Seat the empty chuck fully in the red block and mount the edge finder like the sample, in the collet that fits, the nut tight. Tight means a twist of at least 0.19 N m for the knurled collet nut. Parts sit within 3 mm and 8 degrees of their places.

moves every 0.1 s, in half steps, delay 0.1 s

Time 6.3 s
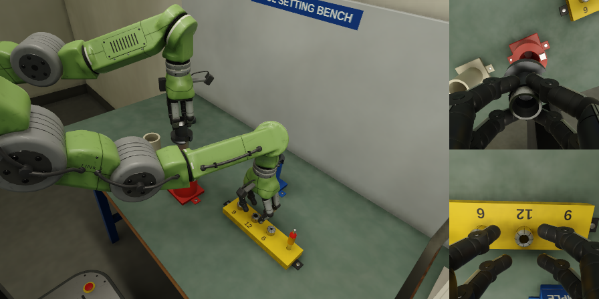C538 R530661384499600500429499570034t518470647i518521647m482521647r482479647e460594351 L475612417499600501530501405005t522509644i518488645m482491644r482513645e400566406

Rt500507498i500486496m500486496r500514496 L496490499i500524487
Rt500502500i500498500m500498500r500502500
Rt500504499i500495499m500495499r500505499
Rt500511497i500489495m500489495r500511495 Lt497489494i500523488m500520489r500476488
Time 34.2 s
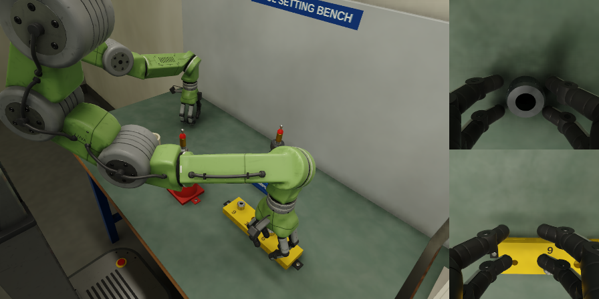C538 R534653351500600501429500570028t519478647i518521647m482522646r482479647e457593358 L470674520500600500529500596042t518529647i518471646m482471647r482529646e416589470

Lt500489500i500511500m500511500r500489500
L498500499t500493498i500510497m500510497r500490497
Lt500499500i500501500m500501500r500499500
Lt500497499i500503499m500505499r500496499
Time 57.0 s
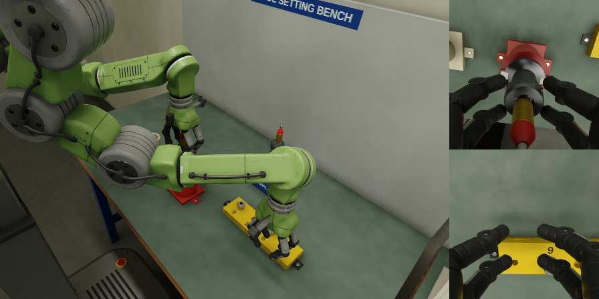C538 R534653351500600501429499570028t519478647i518521647m482522646r482479647e458593358 L476633416500600500582500443037t518527646i518473647m482472647r482527647e400584425

L496500499500392500500m500501500r500499500
L497500500501392498500
L497500500500394500500
L498498499500394500500
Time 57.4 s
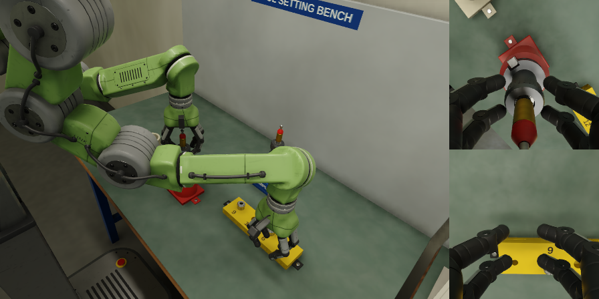C538 R534653351500600501429500570028t519478647i518521647m482522646r482479647e457593358 L475633416500600500597500522038t518527646i518473646m482473646r482527646e401588425

L497498500500392500500
L497500500500392500500
L497500500500392500500
L498498499500392500500e501506498
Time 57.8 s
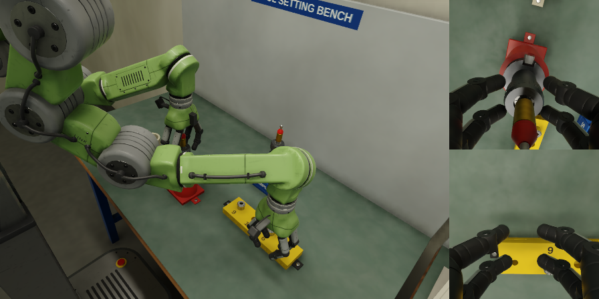C538 R534653351500600501429499570028t519478647i518521647m482522646r482479647e457593358 L475633416500600500550500587038t518527646i518473646m482473647r482527646e402592425

L496498499500394500500
L496500499500394500500e502502501
L497500500501392498500e502500501
L497498500500392500500e502500501
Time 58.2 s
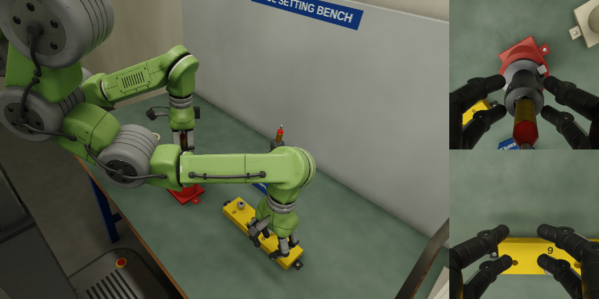C538 R534653351500600501429500570028t519478647i518521647m482522646r482479647e457593358 L475633416500600500470500595038t518527646i518473646m482473647r482527646e402594425

L497498500500392500500e502500501
L497498500501392498500e502498501
L497500500500392497500e499500502
L497500500498394499500e500500503
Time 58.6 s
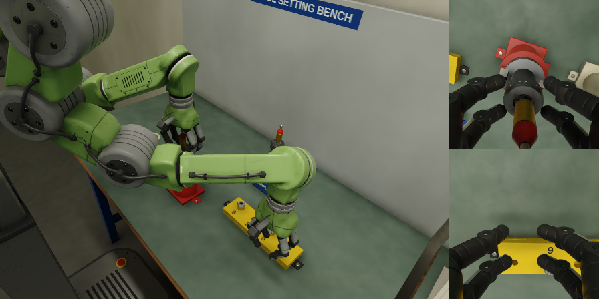C538 R534653351500600501429499570028t519478647i518521647m482522646r482479647e457593358 L475633416500600501409500542038t518527646i518473646m482473647r482527646e402593425

L497498500500392500500e502498501
L497498500500392500500
L498498499501392498500
L498498499501416498500t500495500i500505500m500505500r500495500
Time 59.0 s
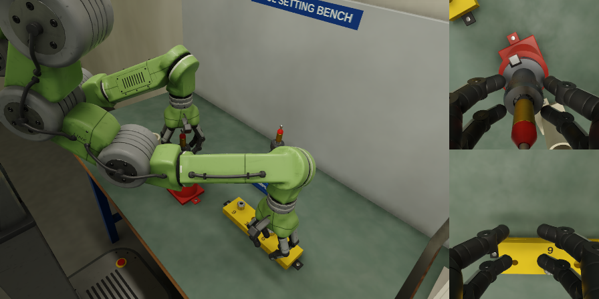C538 R534653351500600501429500570028t519478647i518521647m482522646r482479647e457593358 L475633416500600500407500462038t518527646i518473646m482473647r482527646e403594425

L497498500498460499500t500491500i500510500
L496500499498490499500t500494500m500505500r500495500
L496500499500498500500t500496500i500504500m500505500r500495500
Lt500502500i500499500m500505500r500495500
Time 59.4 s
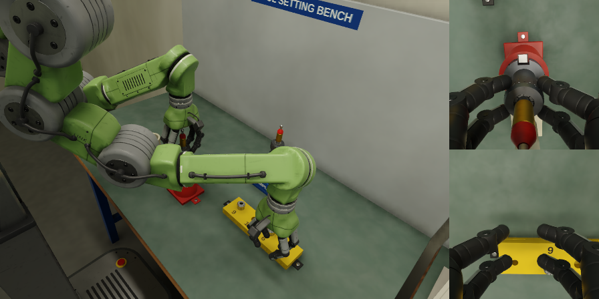C538 R534653351500600501429499570028t519478647i518521647m482522646r482479647e457593358 L475633416500600500422500437025t518521646i518479647m482478647r482522646e403596425

Lt500496499i500507498m500506498r500494498
Lt500487495i500521492m500519493r500482493
L497498500500524500500t500483494i500526490m500523490r500477490
L497498500500566500500i500525490m500523490
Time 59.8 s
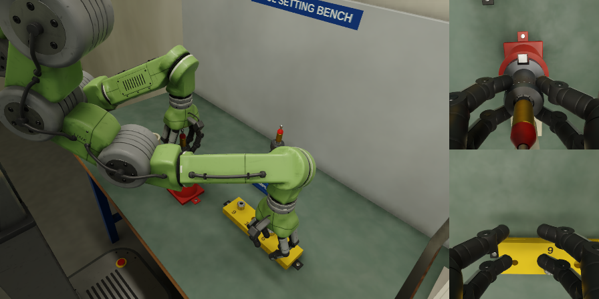C538 R534653351500600501429499570028t519478647i518521647m482522646r482479647e457593358 L475633416500600500421500439021t518518646i518481646m482481646r482518646e403596425

L496498499500594500500t500487495i500520491m500518492r500481492
L496498499500602500500i500520492m500517493
L496498499500602500500i500521491m500519492r500480492
L494498501500602500500t499486494i500523490m500520491r500479491
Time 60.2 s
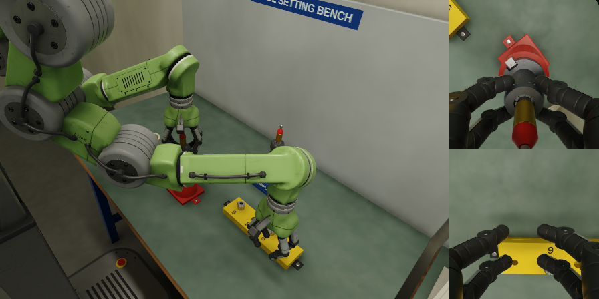C538 R534653351500600501429499570028t519478647i518521647m482522646r482479647e457593358 L475633416500600500400500504020t519518646i518482646m482482646r482518646e402594425

L494498501500602500500
L494498501500602500500i500522490
L496498502500602500500i500522491m500519492
L496498502500602500500
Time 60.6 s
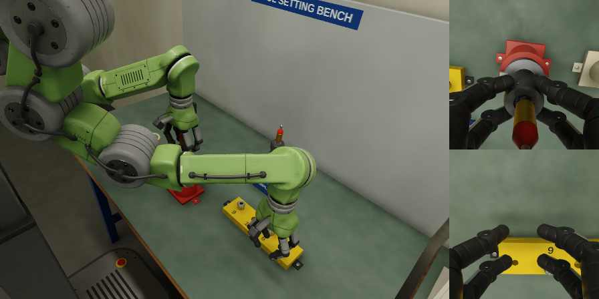C538 R534653351500600501429499570028t519478647i518521647m482522646r482479647e457593358 L475633416500600500432500573020t519518645i518482646m482482646r482518646e401591425

L496498502500602500500
L496498502500602500500
L496498502501602498500t500487495r500481492
L496498502501602498500
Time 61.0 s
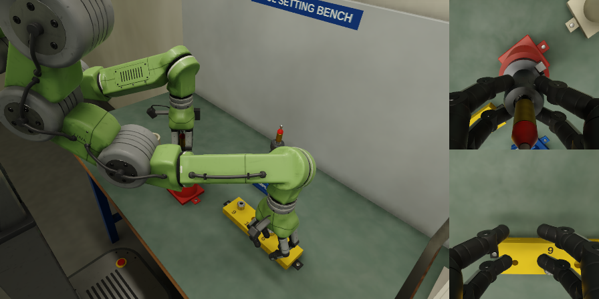C538 R534653351500600501429499570028t519478647i518521647m482522646r482479647e457593358 L475633416500600500504500600020t519518645i518482646m482482646r482518646e401587425

L497498500500602500500
L496498502500602500500
L496498502501602498500
L497498500501602498500
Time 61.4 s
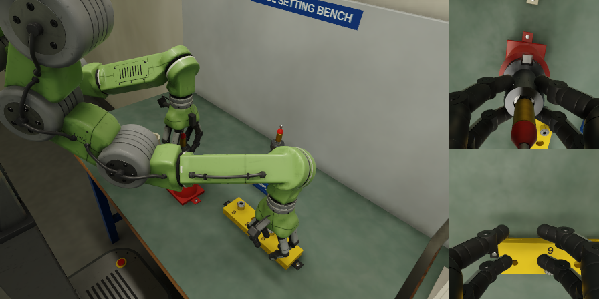C538 R534653351500600501429499570028t519478647i518521647m482522646r482479647e457593358 L475633416500600500573500568019t519518645i518482646m482482646r482518646e400584425

L497498500500602500500
L497498500500602500500
L497498500500602500500
L497498500500602500500e500496500
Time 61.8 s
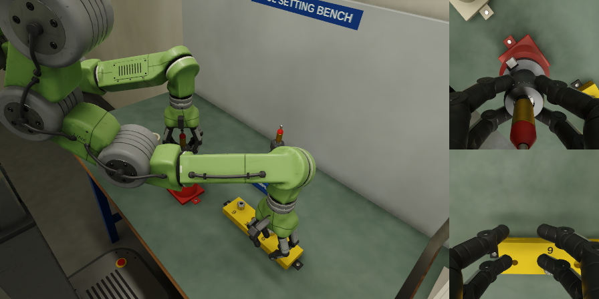C538 R534653351500600501429499570028t519478647i518521647m482522646r482479647e457593358 L475634416500600500600500497020t519518645i518482646m482482646r482518646e399581425

L497498500501602498500t499487495i501521491m501518493r501481492
L497498500501602498500e500500500
Re500500500 L497498500500602500500e503506500
L497498500500602500500
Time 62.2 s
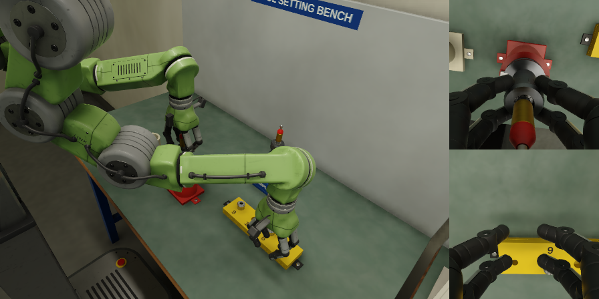C538 R534653351500600501429499570028t519478647i518521647m482522646r482479647e457593358 L475634416500600501569500428020t519518646i518482646m482482646r482518646e399580425

L497498500500604500500
L497498500500604500500
L497498500500580500500t500493498i501511496m501509497r501490497
L497498500500538500500t500501500i500501500m500501500r500499500
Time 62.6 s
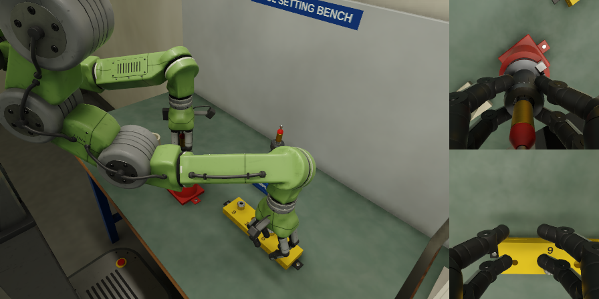C538 R534653351500600501429499570028t519478647i518521647m482522646r482479647e457593358 L475634416500600501499501400020t519518646i518482646m482482646r482518646e399578425

L497498500500504500500i500499500m500499500r500501500
L497498500500486500500t500501500i500499500m500499500r500501500
L497500500500458500500t500501500i500498500m500498500r500501500
L497500500500422500500t500502500i500498500m500498500r500502500
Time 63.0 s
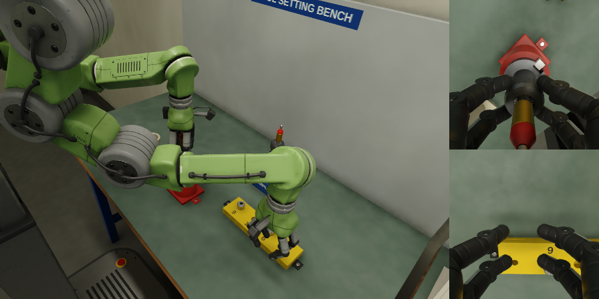C538 R534653351500600501429499570028t519478647i518521647m482522646r482479647e457593358 L475633416500600501499501400024t519520646i518480646m482480646r482520646e399578425

L497500500500400500500t500506500i500493500m500494500r500506500
L497500500500394500500t499507500i500493500m500494500r500507500
L497498500500392500500t499505500i500495500
L497498500500394500500r500502500
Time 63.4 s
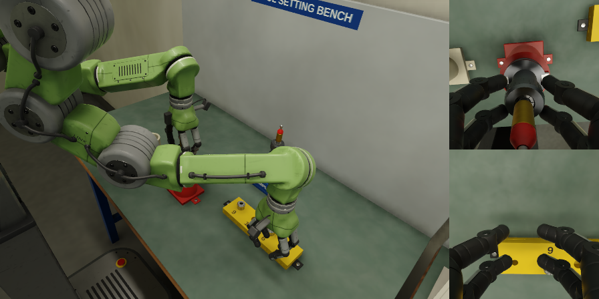C538 R534653351500600501429499570028t519478647i518521647m482522646r482479647e457593358 L475634416500600500567500426037t519527646i518474646m482475646r482526646e400581425

L497500500500394500500
L497500498501392498500t500499500
L496498499501394498500
L497498500500394500500
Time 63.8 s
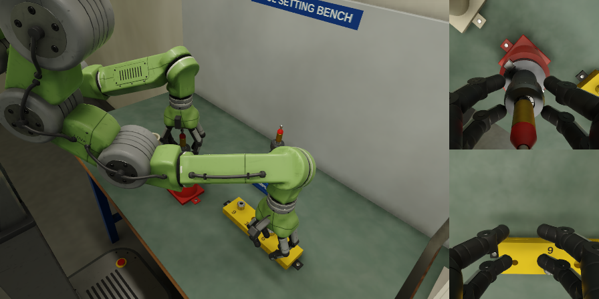C538 R534653351500600501429499570028t519478647i518521647m482522646r482479647e457593358 L475634416500600501600500499038t518527646i518473647m482473646r482527646e400586425

L497498500500394500500
L497500500500394500500
L498500499500394500500
L498500499500394500500
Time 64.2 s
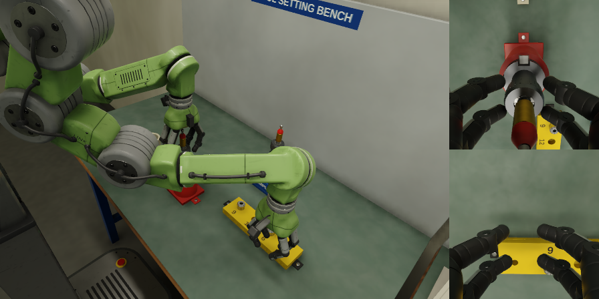C538 R534653351500600501429499570028t519478647i518521647m482522646r482479647e457593358 L475634416500600500569500572038t518527646i518473647m482473646r482527646e401590425

L497498500500394500500
L497498500500394500500
L497498500500392500500e501504498
L497500500500394500500
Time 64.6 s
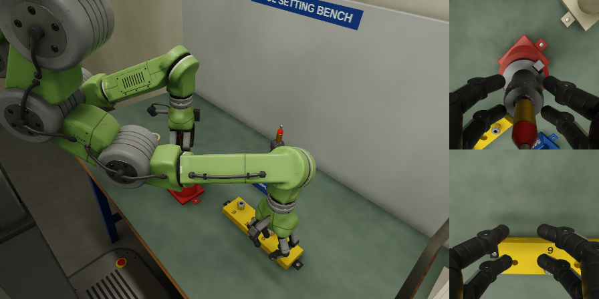C538 R534653351500600501429499570028t519478647i518521647m482522646r482479647e457593358 L475633416500600500495500600038t518527646i518473647m482473646r482527646e402594425

L497500500501394498500e502502501
L497500500501394498500e500500500
L496498499500394500500e502498501
L497498500500394500500e502498501
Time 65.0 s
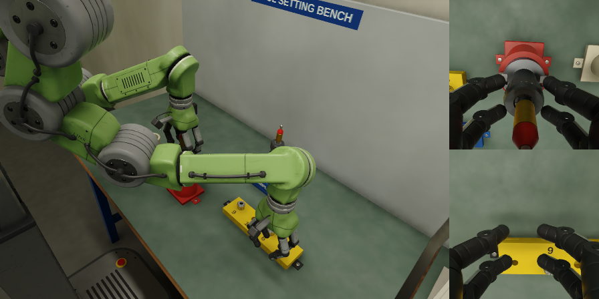C538 R534653351500600501429499570028t519478647i518521647m482522646r482479647e457592358 L475634416500600501424500565038t518527646i518473647m482473646r482527646e402594425

L497498500498392499500e500498503
L497500500498392499500e500502503
L497500500500394500500
L497498500501394498500
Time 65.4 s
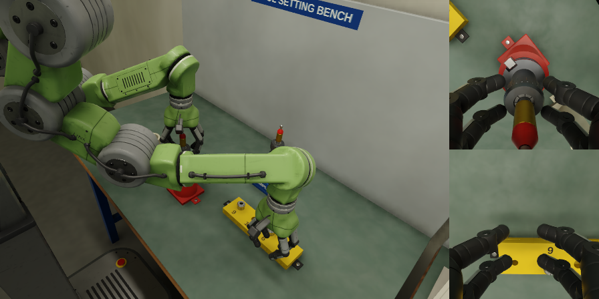C538 R534653351500600501429499570028t519478647i518521647m482522646r482479647e457592358 L475634416500600500401500488038t518527646i518473647m482473646r482527646e402594425

L497498498501418498500t500496500i500505500m500505500r500495500
L497500498500460500500t500493500i500507500m500507500r500493500
L497498500500488500500t500494499i500511498m500510498r500490498
Lt500500501i500501500m500501500r500499500
